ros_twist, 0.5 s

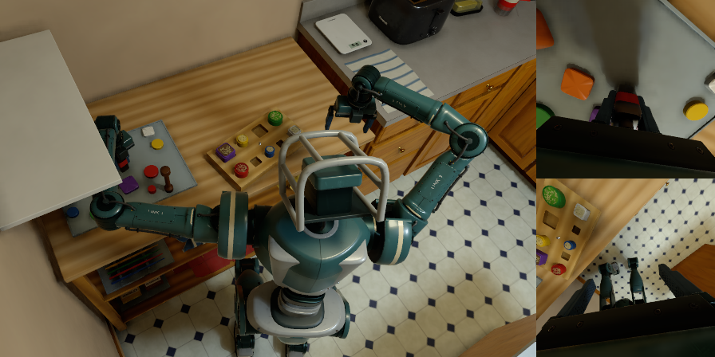R 386 -123 291, 1 0 -100, 0 -100 0, 110. L 370 605 41, 1 0 -100, 74 -67 1, 33. Base. Camera -431 215 1299, 52 -8 -85, 0 -100 10

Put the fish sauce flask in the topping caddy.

right_twist: {linear: {x: 0.000, y: 0.000, z: 0.000}, angular: {x: 0.00, y: 0.00, z: 0.00}}
right_gripper: {position: 0.110}
left_twist: {linear: {x: 0.003, y: -0.026, z: 0.036}, angular: {x: 0.00, y: 0.00, z: 0.00}}
left_gripper: {position: 0.000}
cmd_vel: {linear: {x: 0.000, y: 0.000}, angular: {z: 0.000}}
